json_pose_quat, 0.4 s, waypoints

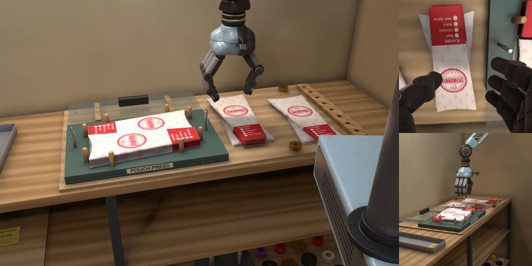R 626 363 129, 0 1 -100, -18 98 1, 71, tips 0 -48 175, 30 46 178, 0 46 178, -30 46 178. Camera -432 396 582, 87 4 -49, 4 -100 -1
{"arm": {"position": [0.626, 0.363, 0.129], "rotation": [0.003, -0.092, 0.996, 0.006], "gripper": 0.071, "thumb": [0.000, -0.048, 0.175], "index": [0.030, 0.046, 0.178], "middle": [0.000, 0.046, 0.178], "ring": [-0.030, 0.046, 0.178]}}

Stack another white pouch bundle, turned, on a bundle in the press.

{"arm": {"position": [0.649, 0.332, 0.088], "rotation": [0.001, -0.192, 0.981, 0.001], "thumb": [0.000, -0.049, 0.175]}}
